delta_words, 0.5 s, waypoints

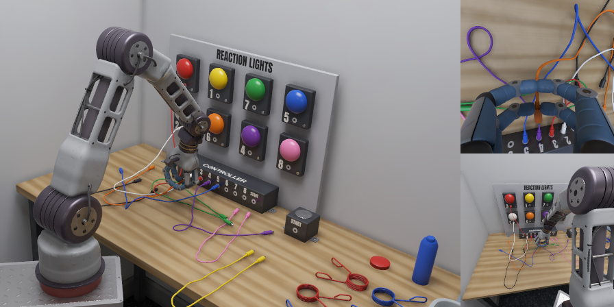R -113 805 1598, -19 97 14, -78 -23 58, 0, tips 19 -5 129, 18 5 130, -18 11 128, -18 -11 128. Base. Camera 893, 3 39 92, 100 -8 0

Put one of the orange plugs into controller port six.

R right 94 down 47 away 36 tipaway 1 cw 2 tipleft 1t500519485i500471473m500472477r500528477 B500500500
